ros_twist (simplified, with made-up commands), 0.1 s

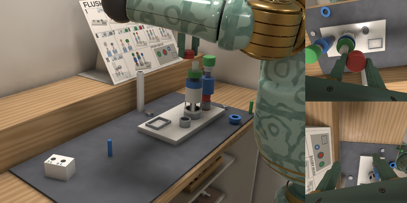R 560 -147 298, -1 0 -100, -88 -47 1, 68. L 397 92 250, 0 1 -100, 18 98 1, 38. Base. Camera -264 810 483, 70 -61 -38, -66 -75 1

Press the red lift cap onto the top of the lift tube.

right_twist: {linear: {x: 0.000, y: 0.000, z: 0.000}, angular: {x: 0.00, y: 0.00, z: 0.00}}
right_gripper: {position: 0.068}
left_twist: {linear: {x: -0.031, y: -0.073, z: -0.010}, angular: {x: 0.00, y: 0.00, z: 0.00}}
left_gripper: {position: 0.028}
cmd_vel: {linear: {x: 0.000, y: 0.000}, angular: {z: 0.00}}
